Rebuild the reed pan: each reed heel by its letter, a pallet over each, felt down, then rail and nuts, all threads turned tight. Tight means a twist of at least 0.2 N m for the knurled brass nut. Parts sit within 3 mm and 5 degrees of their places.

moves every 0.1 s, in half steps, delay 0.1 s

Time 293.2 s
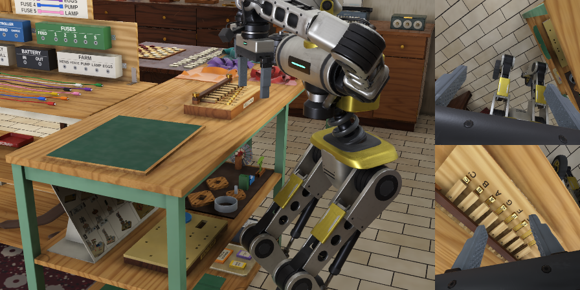C520 R528608773500600500561500421060e590580750 L523586571500600500462500593110e570550520

hold
hold
hold
hold
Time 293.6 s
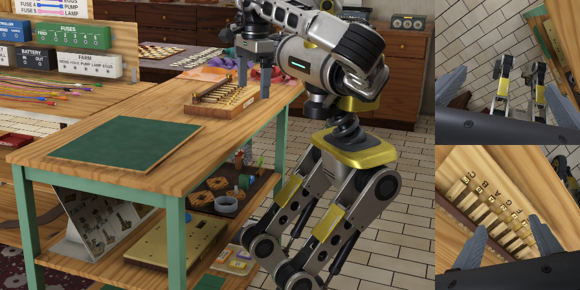C520 R528608773500600500561500421060e590580750 L523586571500600500462500593110e570550520

hold
hold
hold
hold
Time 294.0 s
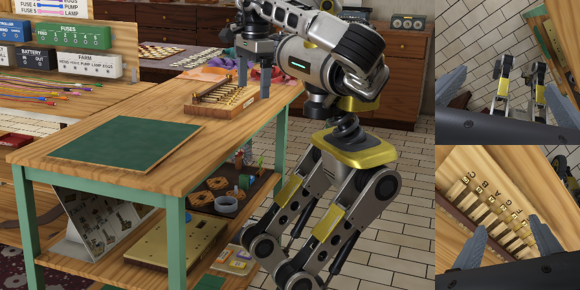C520 R528608773500600500561500421060e590580750 L523586571500600500462500593110e570550520

done
